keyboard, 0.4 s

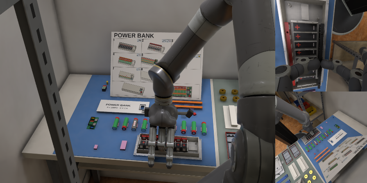R 49 817 820, -3 98 -21, -15 -21 -97, 0, tips 0 -14 158, 30 100 174, 0 9 160, -30 101 173. Base. Camera 860, -3 57 82, 100 5 0

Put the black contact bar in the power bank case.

> f9 s2
